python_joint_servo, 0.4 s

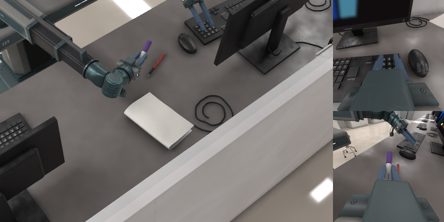R joints -10 111 102 67 -105 -96, 557 139 76, -41 83 -38, 90 44 0, 16. L joints 42 6 27 54 -53 -66, 579 445 54, 88 -8 -47, -8 -100 1, 30. Torso joints 498. Camera 1523 -609 1630, -39 36 -84, 63 78 4
right.servo_j([-0.183, 0.111, 0.102, 1.165, -1.825, -1.677])
right.gripper.move(0.016)
left.servo_j([0.741, 0.006, 0.027, 0.941, -0.931, -1.154])
left.gripper.move(0.030)
torso.move(0.498)

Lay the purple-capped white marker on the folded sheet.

right.servo_j([-0.064, 0.129, 0.120, 1.218, -1.767, -1.641])
right.gripper.move(0.000)
